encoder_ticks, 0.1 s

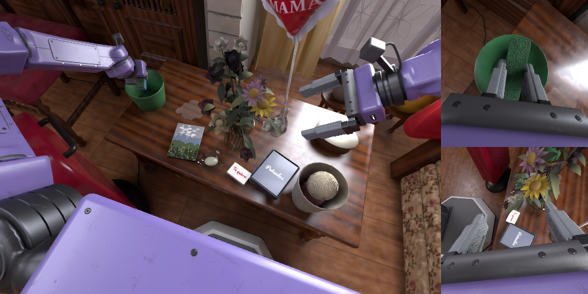R joints 116 56 70 113 126 63 -83, 437 -61 731, -11 74 -67, 97 23 9, 94. L joints 126 56 14 91 57 31 69, 594 503 514, 54 24 -81, 39 -92 -1, 28. Torso joints 402. Camera 111 21 1099, 45 15 -88, 33 -95 0
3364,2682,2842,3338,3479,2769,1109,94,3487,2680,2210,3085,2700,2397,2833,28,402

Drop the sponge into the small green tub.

3364,2682,2842,3338,3479,2769,1109,94,3432,2678,2234,3063,2665,2380,2876,19,402
